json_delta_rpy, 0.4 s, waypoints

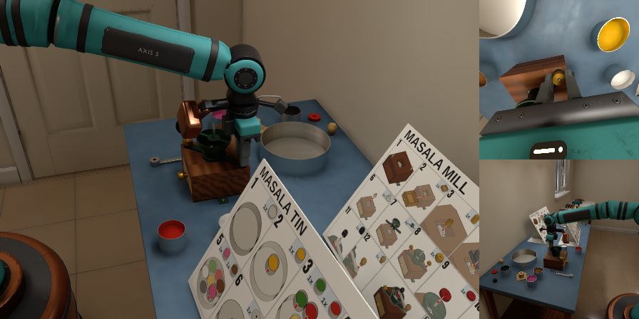R 749 -228 100, 0 0 -100, -11 -99 0, 23. Camera 364 -1056 747, 34 74 -58, 91 -41 1

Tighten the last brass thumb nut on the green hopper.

{"arm": {"position": {"x": -0.2, "y": 0.3, "z": -0.2}, "rotation": {"roll": 0.1, "pitch": 0.1, "yaw": 17.1}, "grip": 0.30}}
